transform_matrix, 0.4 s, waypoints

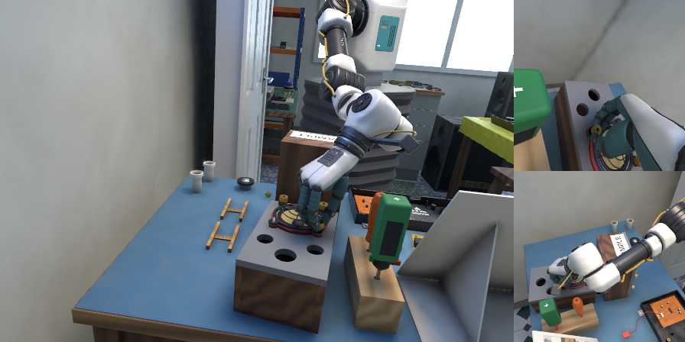R 539 -574 140, 0 0 -100, 5 -100 0, 8, tips 15 37 123, 24 61 125, 6 59 124, -10 43 56, -22 42 51. Base. Camera 986 -962 456, -82 45 -36, 46 89 7
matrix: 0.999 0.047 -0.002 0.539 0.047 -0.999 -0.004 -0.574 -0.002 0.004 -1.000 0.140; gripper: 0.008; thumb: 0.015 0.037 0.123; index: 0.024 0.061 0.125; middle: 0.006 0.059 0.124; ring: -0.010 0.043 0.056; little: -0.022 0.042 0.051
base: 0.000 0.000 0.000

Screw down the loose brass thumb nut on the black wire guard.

matrix: 0.959 0.282 -0.003 0.538 0.282 -0.959 -0.003 -0.575 -0.004 0.002 -1.000 0.140; gripper: 0.013; thumb: 0.014 0.035 0.123; index: 0.023 0.062 0.125; middle: 0.006 0.061 0.124; little: -0.021 0.041 0.051
